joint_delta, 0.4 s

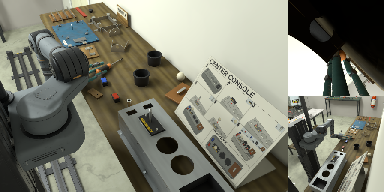R joints -40 -59 91 96 -136 97 -113, 404 507 29, 90 39 -18, -17 -8 -98, 39. Torso joints 839. Base. Camera 76 -640 831, 35 67 -65, 89 -46 -1

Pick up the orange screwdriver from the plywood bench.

R488505461521556487501484 B500500500
